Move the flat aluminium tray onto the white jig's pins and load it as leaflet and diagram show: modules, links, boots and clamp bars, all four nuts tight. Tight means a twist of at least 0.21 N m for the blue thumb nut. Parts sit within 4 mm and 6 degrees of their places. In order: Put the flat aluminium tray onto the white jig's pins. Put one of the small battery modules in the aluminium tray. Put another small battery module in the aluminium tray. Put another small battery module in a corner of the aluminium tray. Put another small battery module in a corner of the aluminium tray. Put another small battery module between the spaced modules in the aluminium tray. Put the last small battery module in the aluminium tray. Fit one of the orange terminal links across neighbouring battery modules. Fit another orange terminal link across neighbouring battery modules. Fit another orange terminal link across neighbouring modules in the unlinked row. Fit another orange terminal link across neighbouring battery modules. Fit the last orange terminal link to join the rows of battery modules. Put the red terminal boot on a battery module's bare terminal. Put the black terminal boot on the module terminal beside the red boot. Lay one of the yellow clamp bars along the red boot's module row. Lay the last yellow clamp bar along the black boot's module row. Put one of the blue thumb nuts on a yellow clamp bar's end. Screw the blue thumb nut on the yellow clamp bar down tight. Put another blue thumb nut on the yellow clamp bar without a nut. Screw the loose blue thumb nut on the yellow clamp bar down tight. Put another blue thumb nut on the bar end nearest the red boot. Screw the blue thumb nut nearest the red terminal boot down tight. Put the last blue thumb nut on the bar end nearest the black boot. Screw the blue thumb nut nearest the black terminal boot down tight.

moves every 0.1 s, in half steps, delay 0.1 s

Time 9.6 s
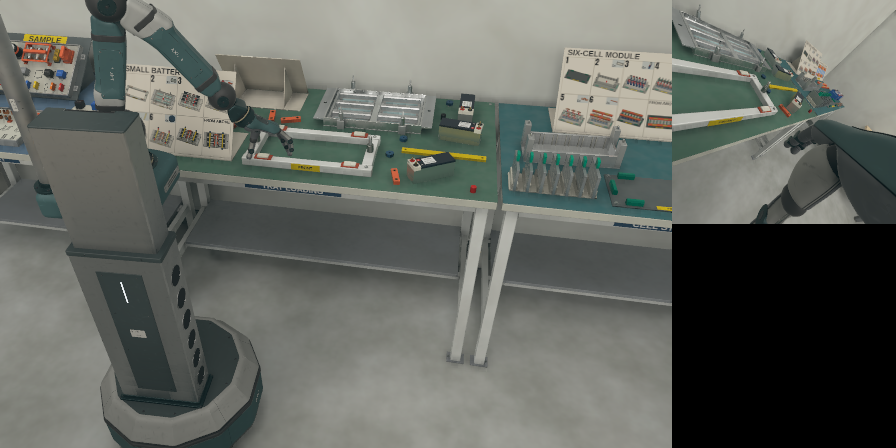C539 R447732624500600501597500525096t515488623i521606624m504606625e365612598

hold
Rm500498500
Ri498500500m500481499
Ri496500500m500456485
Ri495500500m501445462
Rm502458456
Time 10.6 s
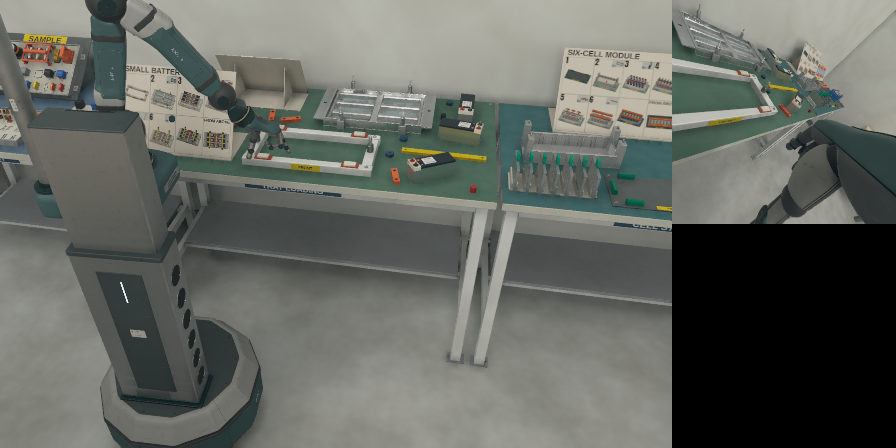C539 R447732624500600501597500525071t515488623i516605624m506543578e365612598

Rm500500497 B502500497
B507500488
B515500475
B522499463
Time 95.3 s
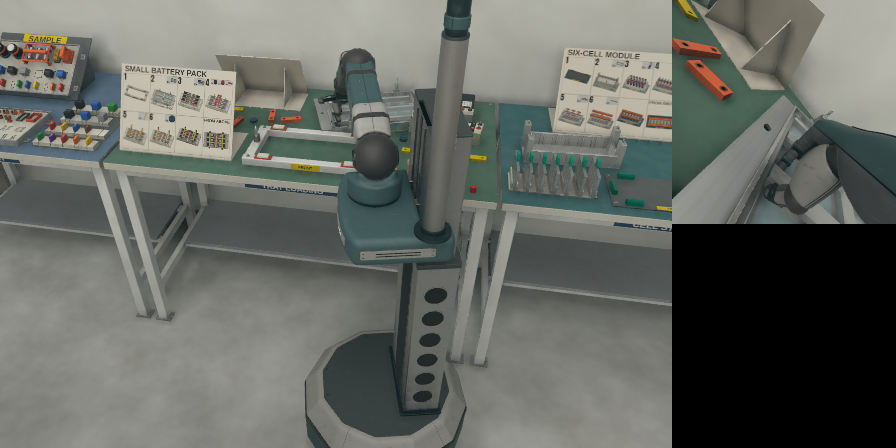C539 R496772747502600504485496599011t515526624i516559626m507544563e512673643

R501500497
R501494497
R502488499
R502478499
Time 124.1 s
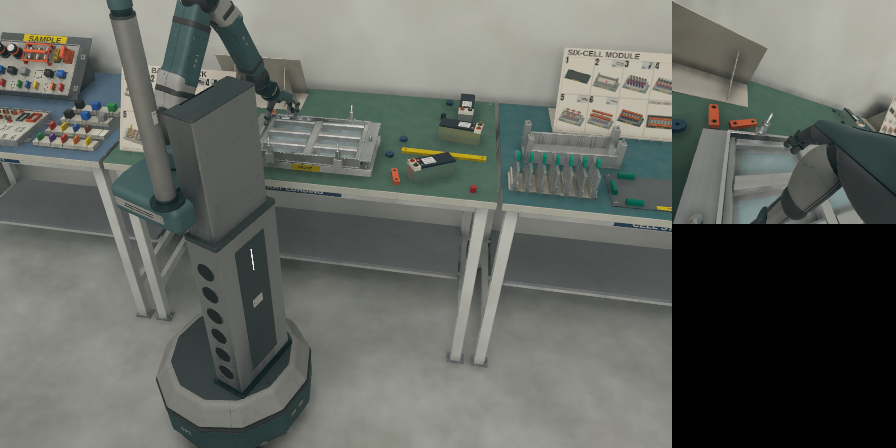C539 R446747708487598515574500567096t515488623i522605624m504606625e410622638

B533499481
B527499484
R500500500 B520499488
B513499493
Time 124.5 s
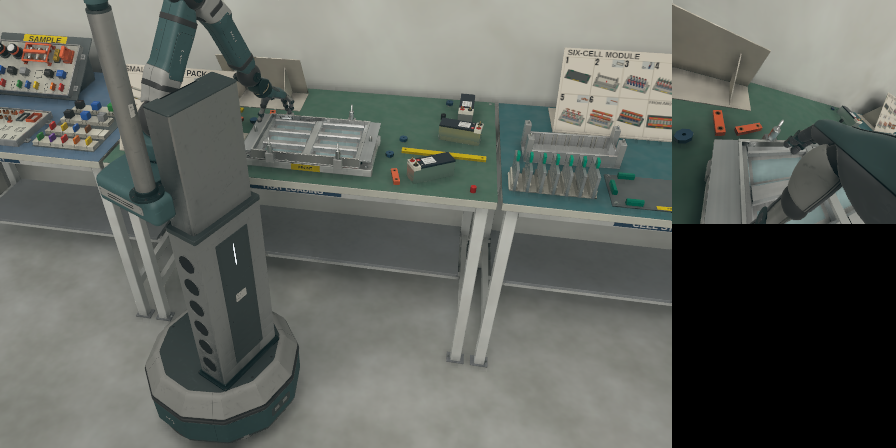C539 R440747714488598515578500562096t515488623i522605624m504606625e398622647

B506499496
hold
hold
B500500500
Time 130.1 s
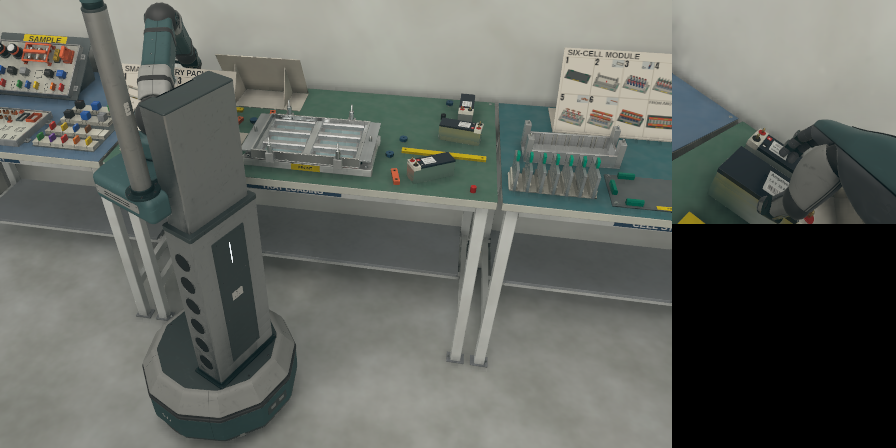C539 R351755800480594528515475596057t515513625i521584626m504586625e366657690

R500532506515500499500
R501534503
R500534500
R500530500500500500500
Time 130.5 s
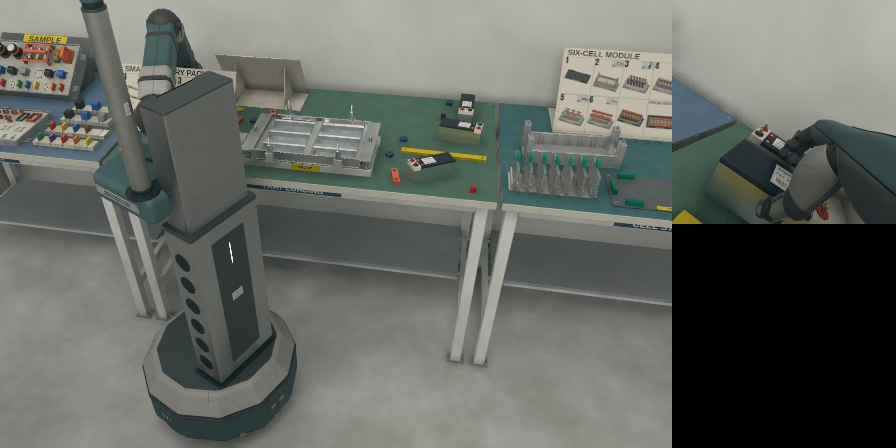C539 R351762801480592534515469594063t515508625i521586626m504586625e366662693

R500518500
R500506500
hold
Rt500505500i500495500m500494500
Rt500511500i500489500m500489500
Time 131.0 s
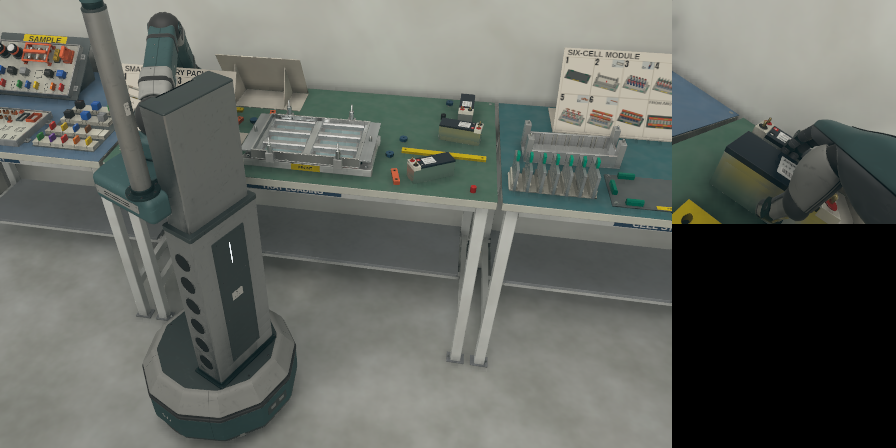C539 R351765801480592534515469594063t515508625i521586626m504586625e366664694

Rt500511500
Rt500501500i500500499m500500499
Rt501512498i500494499m500497498
Rt501524496i500486498m500493498
Rt502529493i499480497m500489497
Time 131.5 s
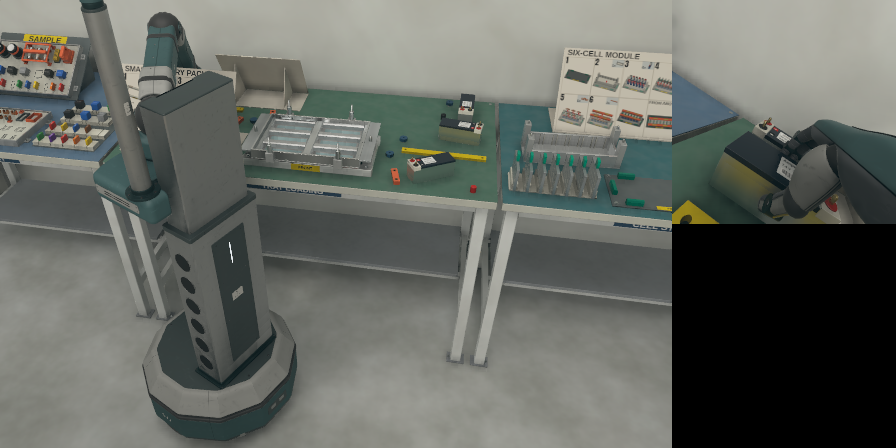C539 R351765801480592533515469594052t515515624i521582625m504581625e366664694

Rt502527494m500489498
Rt502530493i499477496m500485497
hold
hold
R500496489m501487498
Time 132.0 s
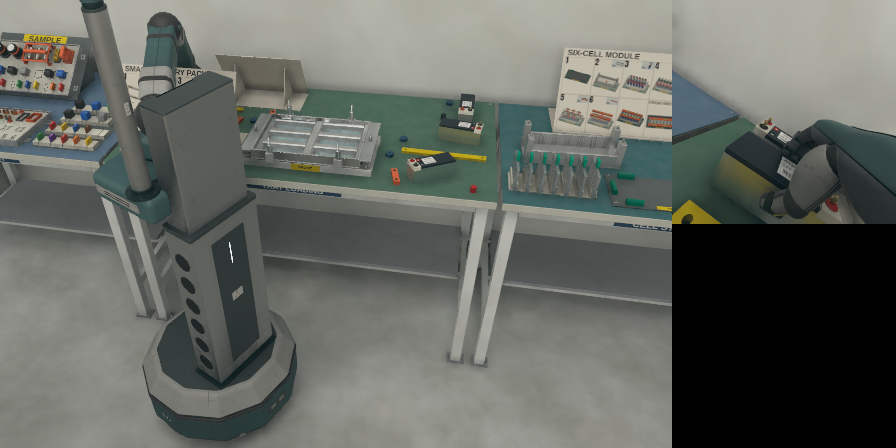C539 R351765801480592533515469594050t515515624i520581625m503580625e366664694

R497494480t502529493i500480497
R497498473501500503500
R497504473t502520496i500485498m500491498
R498508482t501506499i500495499m500496499
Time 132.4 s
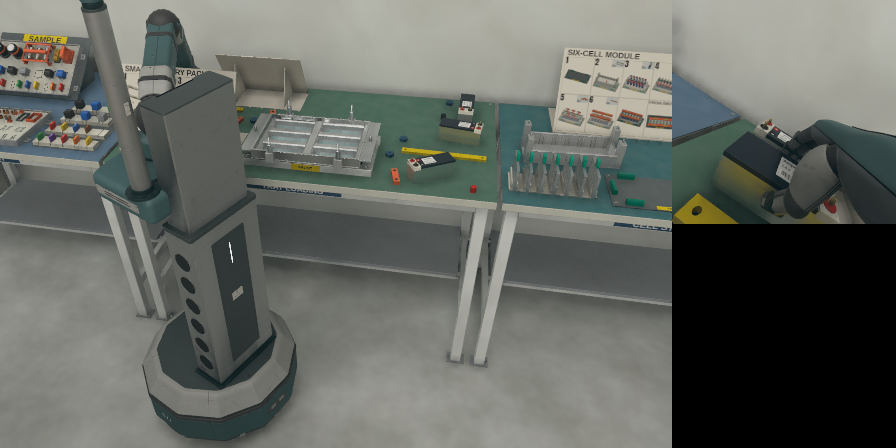C539 R350764797479592535515468594049t515516624i521581625m504581626e365661692

Rt500498500i499501500m499500500
R498506493t500496500i499502500m500502500
Rt500493500i499503500m500503500
Rt500487500i500508500m500508499
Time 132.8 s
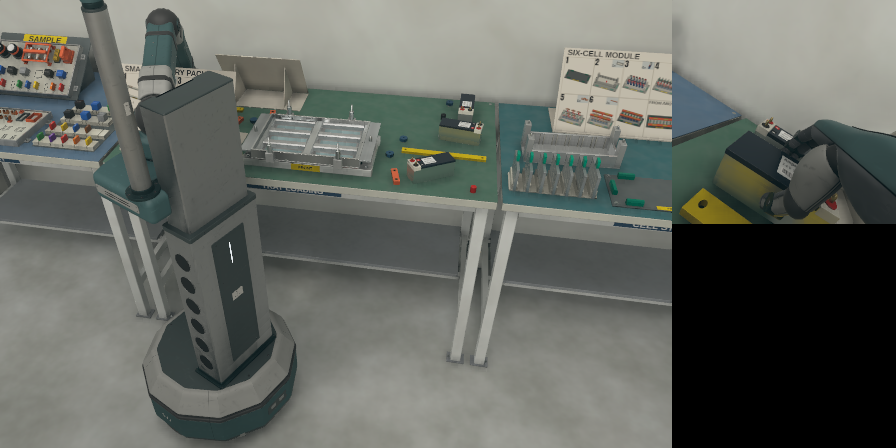C539 R350764797479592534515468594056t515514624i521586625m504585626e365661692

Rt500491500i500508500m500508499
Ri501506500m501506499
R500498496i501501500m501501500
R500480500i500496500m500497500
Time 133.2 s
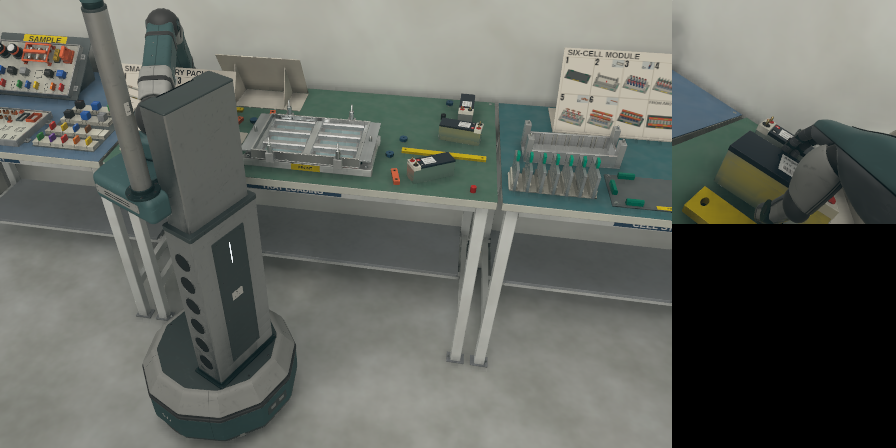C539 R350764796479592534515469594074t515504624i521594625m504593625e365661692

R501460503498500499500i500495500
R502450501487500500500m500497500
R502452501479500499500t501501500i500499500m500500501
R502458501473500498500i500499500m500499500
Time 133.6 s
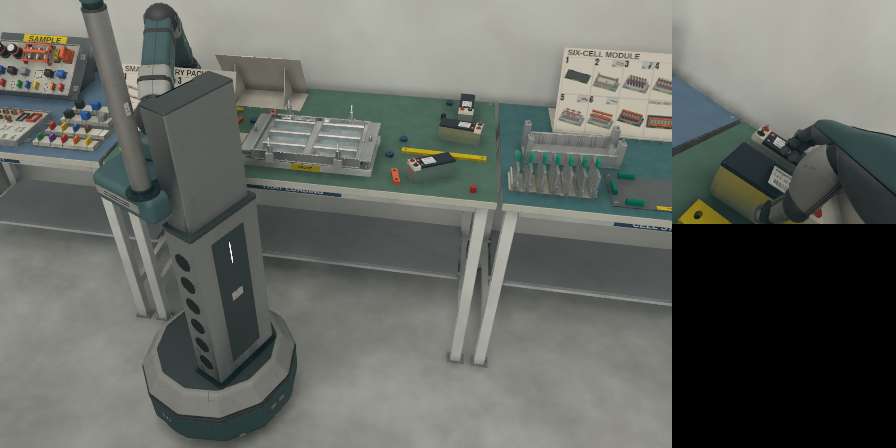C539 R350756796480594528515474595071t515504624i521590625m504590625e366656690

R503464499469500497500
R503466499471502498500
R501472498475502499500
R501482498484500498500
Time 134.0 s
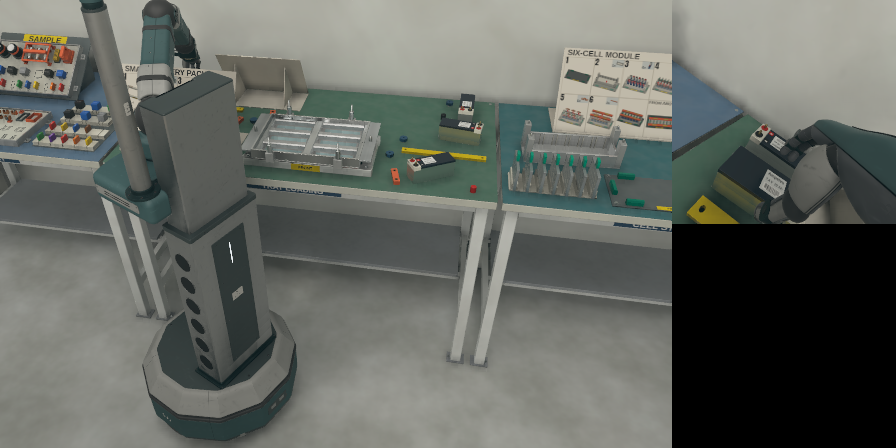C539 R351748795481598506516497599069t515505624i521589625m504589625e366652688

R500494500494500500500
hold
hold
R500522511501504503500
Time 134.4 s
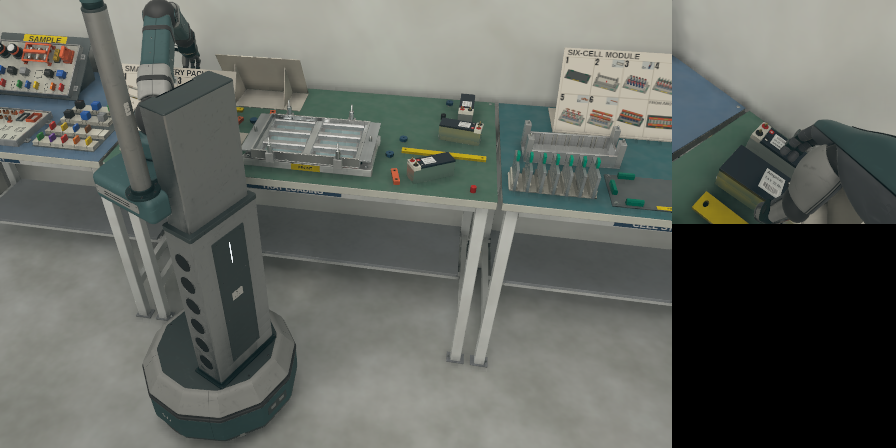C539 R351747795481598503516500599069t515505624i521589625m504589625e366653688

R501544522500506504500
R501554520500506504500
R502550511
R502544505
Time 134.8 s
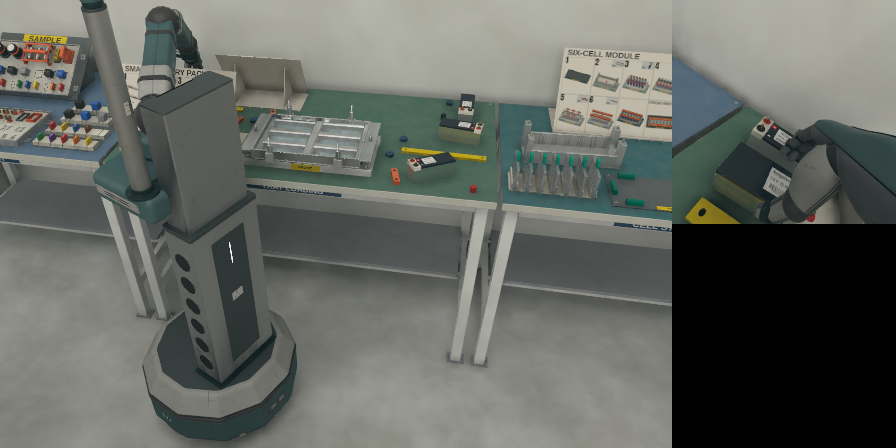C539 R351758798479598504520500598069t515505624i521589625m504589625e366661692

R502538501
R500522500
hold
R500500500
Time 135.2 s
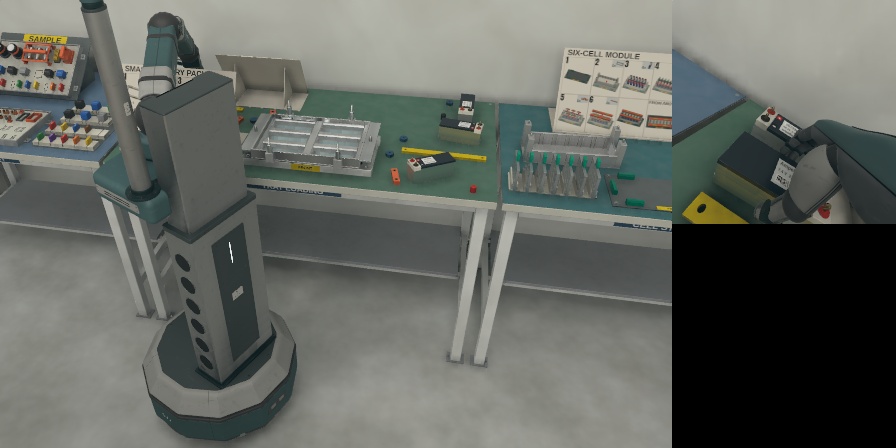C539 R351763799479598504520500598069t515505624i521589625m504588625e366664694

Rt500507500i500494500m500494500
Rt500513500i500488500m500488500
Rt500513500i500488500m500488500
Rt500503500i500498500m500499500
Rt500510499i500495499m500498499
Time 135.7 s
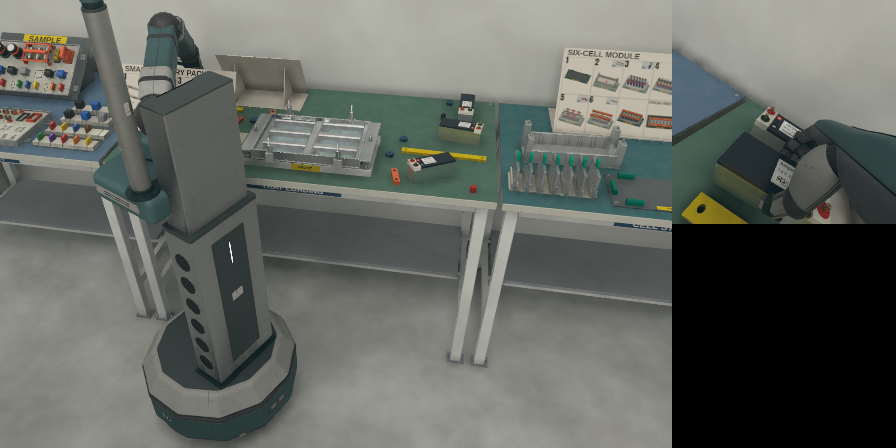C539 R351763799479598504520500598052t515514624i521580625m504581625e366664694

Rt501522496i500488498m500494498
Rt502529494i499482497m500490498
hold
Rt503530492i499478496m500486497
hold
Ri500479496
R500494500t503528493i500481496m501488498
R500470500t503527494i500482497
R500440500t502525494i500483497m501489498
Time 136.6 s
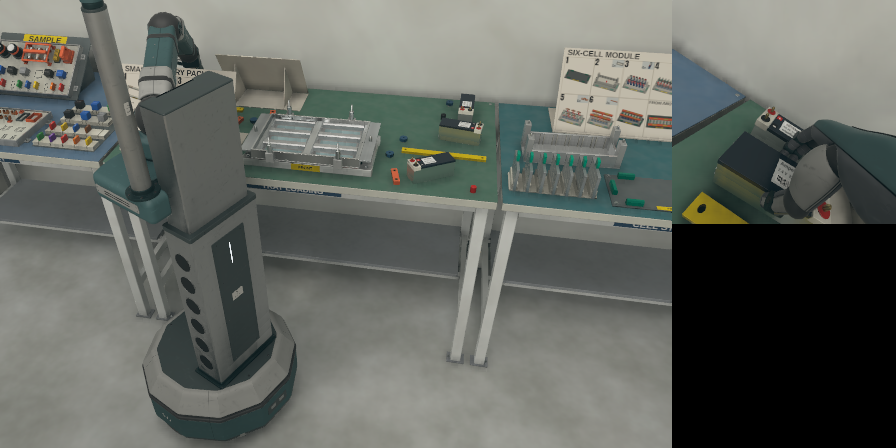C539 R351763799479598504520500598048t515516624i521579625m504580625e366663693

R502406501t502524495i499484498m500490498
R503388497t502521496i499486498m500491498
R503384499t502520496i499487498
R500388500t502519497m500492498
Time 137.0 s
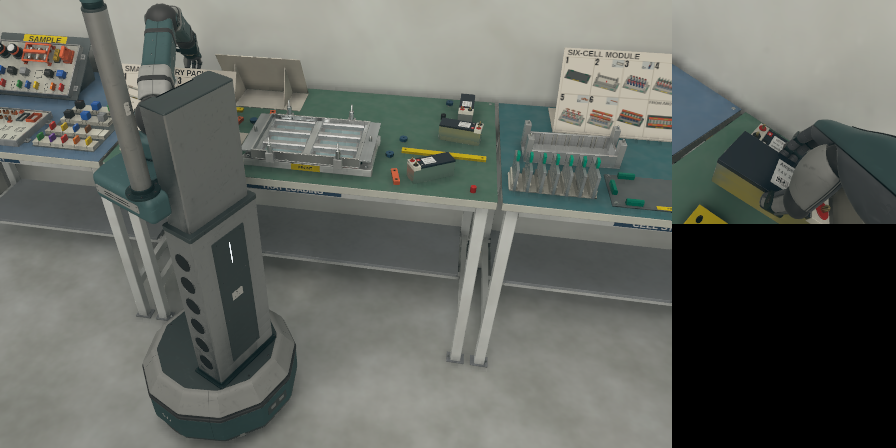C539 R351744799479598504520500598049t515516624i521579625m504580625e366652688

R500390500t502519497i500488498
R501390498
R501394498t502521496i500487498
R501402498
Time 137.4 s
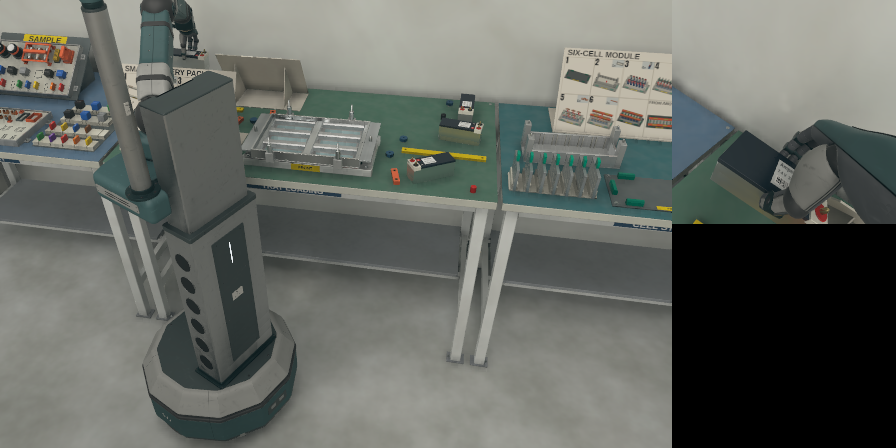C539 R351724799479598504520500598049t515515625i521578625m504580625e367646683

R501422498
R501442498t502522496i500486498m500491499
R500466500t502523495m500491498
hold
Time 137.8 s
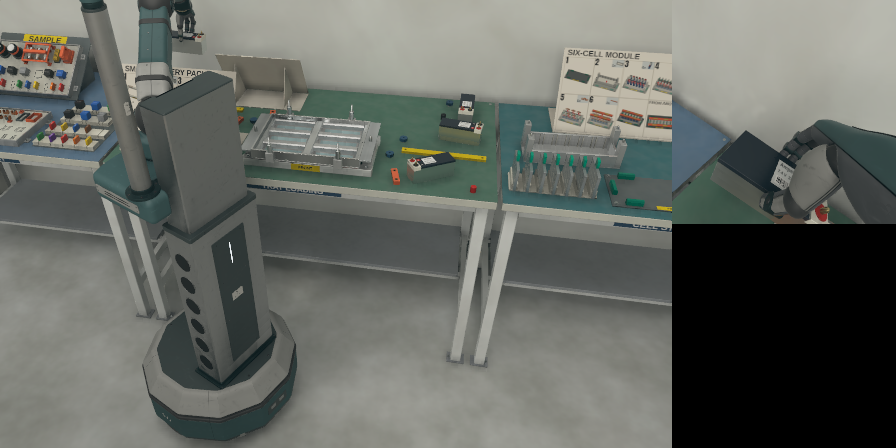C539 R351707799479598504520500598049t515515625i521578625m504580626e367642680

hold
hold
hold
Rt502522496m501492498
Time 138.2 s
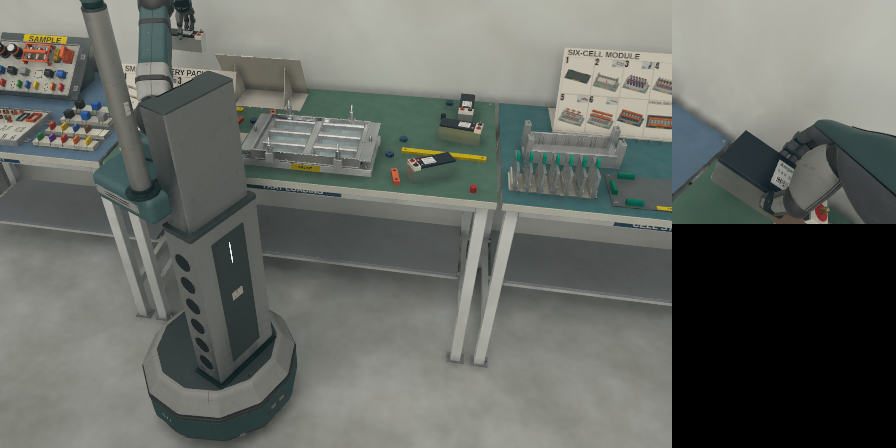C539 R351707799479598504520500598048t515515624i521578626m504580626e367642680

hold
R501492496
hold
hold
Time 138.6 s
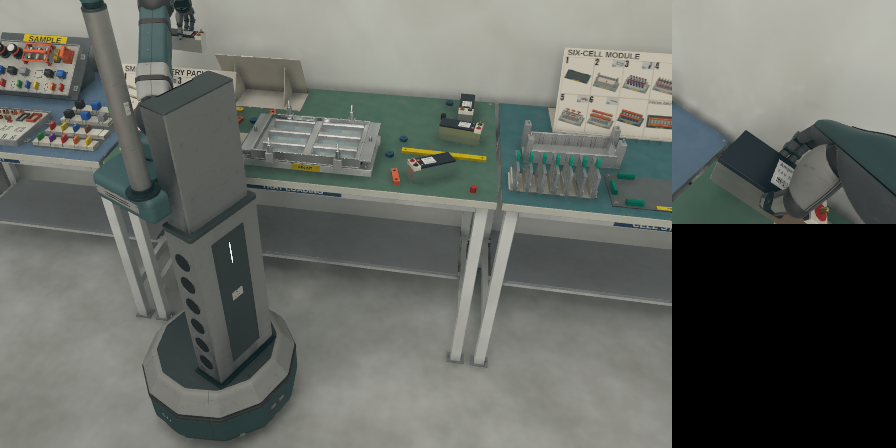C539 R351707799479598504520500598049t515515625i521578626m504580626e367642680

hold
B498500500
Rt502521496i500487498m500492498 B492500499
R501492496 B484500499
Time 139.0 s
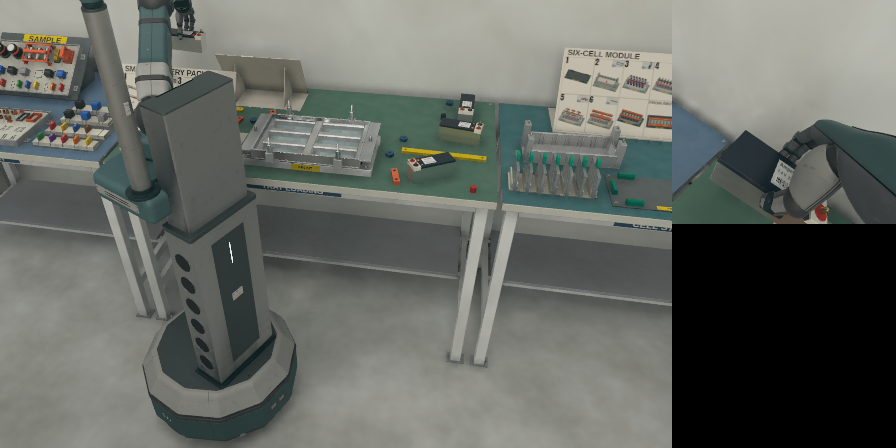C539 R351707799479598504520500598049t515515625i521578626m504580626e367642680

B475500498
B467500497
B460500496
B453500496
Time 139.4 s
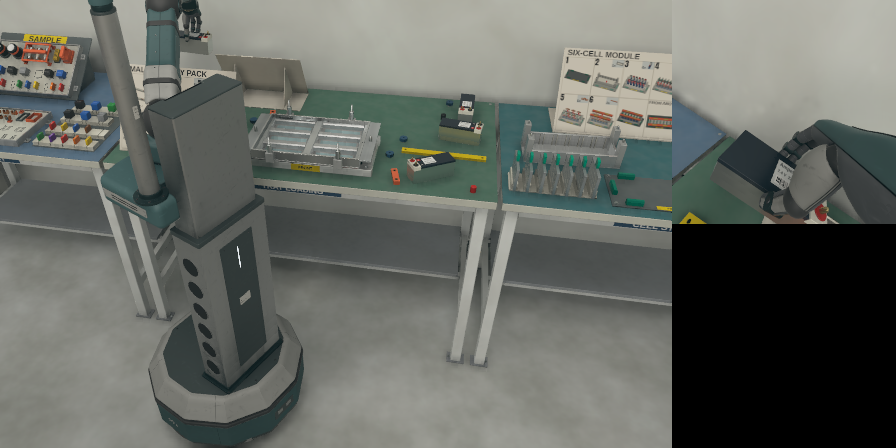C539 R360707793479598504520500598049t515515625i521578626m504580626e376642674

B446500495
B441500495
B437500495
B434500495
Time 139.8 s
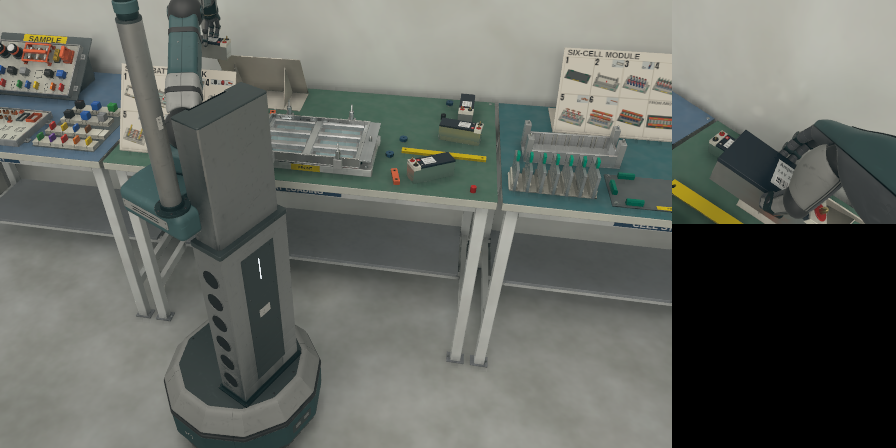C539 R381707780479598504521500598049t515515625i521578626m504580626e395642661

B431501494
B430501494
B430500496
B431500496
